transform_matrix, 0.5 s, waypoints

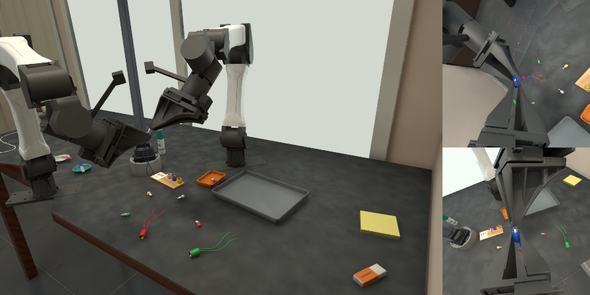R 283 20 219, -29 75 -60, 92 39 4, 13. L 274 45 238, 28 -63 -73, -67 41 -62, 9. Camera 947 42 444, -90 21 -38, 25 97 -5
right matrix: -0.266 0.919 -0.290 0.283 0.539 0.392 0.746 0.020 0.799 0.042 -0.600 0.219; gripper: 0.013
left matrix: -0.685 -0.671 0.284 0.274 -0.663 0.411 -0.626 0.045 0.304 -0.616 -0.727 0.238; gripper: 0.009

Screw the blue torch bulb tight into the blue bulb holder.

right matrix: -0.269 0.918 -0.290 0.283 0.539 0.393 0.745 0.019 0.798 0.044 -0.601 0.218; gripper: 0.003
left matrix: -0.919 0.264 0.293 0.275 0.027 0.785 -0.619 0.042 -0.394 -0.561 -0.728 0.240; gripper: 0.006
